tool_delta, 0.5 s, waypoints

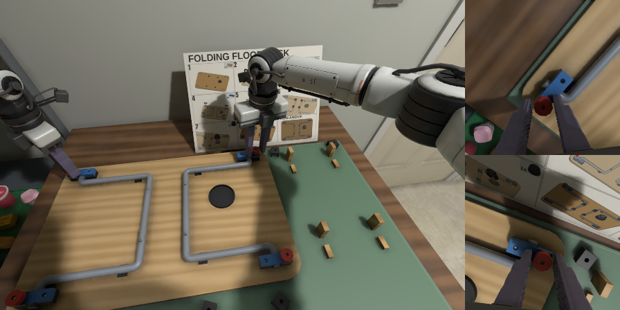R 69 480 455, -1 100 0, 93 1 36, 33. L -450 479 380, -1 100 0, 83 1 -55, 33. Base. Camera 540, 0 74 67, 100 0 0

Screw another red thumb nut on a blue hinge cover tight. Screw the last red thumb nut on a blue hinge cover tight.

R500500500500500501485 L499501500500500501485 B500500500
